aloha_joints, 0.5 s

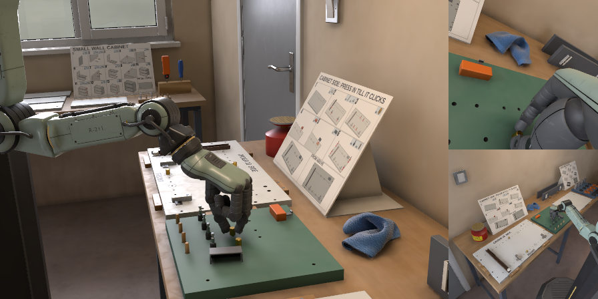R joints -20 -9 109 -6 -60 9, 509 158 23, 6 2 -100, 98 21 7, 0, tips 19 42 148, 22 68 150, 8 52 82, -13 49 73. Torso joints 733. Base. Camera 1021 -616 457, -54 79 -28, 83 55 -4
[-0.349, -0.152, 1.911, -0.099, -1.053, 0.155, 0.00, 0.019, 0.042, 0.148, 0.022, 0.068, 0.150, 0.008, 0.052, 0.082, -0.013, 0.049, 0.073, 0.733, 0.000, 0.000, 0.000]

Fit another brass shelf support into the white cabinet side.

[-0.438, -0.134, 2.064, -0.153, -1.233, 0.224, 0.00, 0.020, 0.052, 0.145, 0.024, 0.058, 0.147, 0.008, 0.053, 0.077, -0.013, 0.051, 0.068, 0.733, 0.000, 0.000, 0.000]
